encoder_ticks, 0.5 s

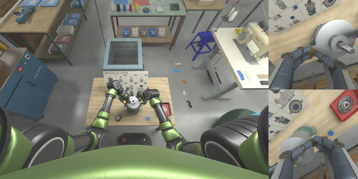R joints -18 -8 98 26 -60 135, 432 -63 944, -1 -1 -100, -56 -83 1, 6, tips 0 -11 142, 12 10 145, -12 14 146. L joints -12 1 89 39 -100 77, 428 79 944, 1 0 -100, -47 -88 0, 10, tips 0 13 144, 12 -13 146, -12 -15 146. Torso joints 839. Base. Head 0 63. Camera 96 -1 1824, 45 0 -89, 0 -100 0
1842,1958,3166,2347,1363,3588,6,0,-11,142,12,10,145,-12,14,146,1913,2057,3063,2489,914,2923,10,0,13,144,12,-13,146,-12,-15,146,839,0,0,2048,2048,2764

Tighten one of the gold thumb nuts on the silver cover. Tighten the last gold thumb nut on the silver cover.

1806,1939,3181,2214,1450,3831,0,0,2,137,12,-1,140,-12,-1,140,1904,2092,3020,2455,809,2782,0,0,-1,138,12,-2,141,-12,-2,141,838,0,0,2048,2048,2764
